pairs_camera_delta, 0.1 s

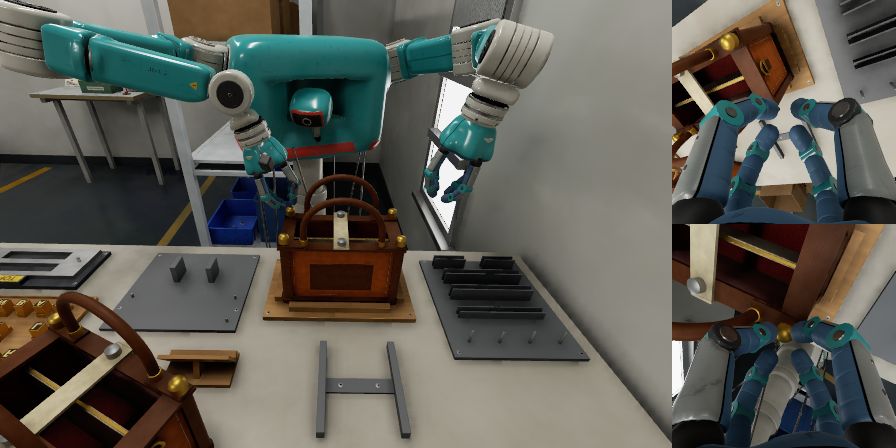R -101 -49 627, 33 80 50, -84 1 54, 19, tips 0 -16 123, 17 0 123, 0 17 124, -16 0 123. L 181 -57 536, -23 77 60, 92 -3 40, 18, tips 0 17 123, 15 0 123, 0 -15 123, -15 0 123. Base. Camera 1306, 3 -85 -53

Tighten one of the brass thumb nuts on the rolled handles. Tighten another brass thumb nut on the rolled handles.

R: position x=+1 y=+4 z=+2 rotation rx=-4.4 ry=-10.0 rz=-6.0 grip=-1 thumb thumb_x=+0 thumb_y=+0 thumb_z=+0 index index_x=+0 index_y=+0 index_z=+0 middle middle_x=+0 middle_y=+0 middle_z=+0 ring ring_x=+0 ring_y=+0 ring_z=+0 | L: position x=-10 y=+8 z=+0 rotation rx=+0.7 ry=-4.6 rz=-1.2 grip=+1 thumb thumb_x=+0 thumb_y=+0 thumb_z=+0 index index_x=+1 index_y=+0 index_z=+0 middle middle_x=+0 middle_y=-1 middle_z=+0 ring ring_x=-1 ring_y=+0 ring_z=+0 | base forward=+0 left=+0 turn_left=+0.0
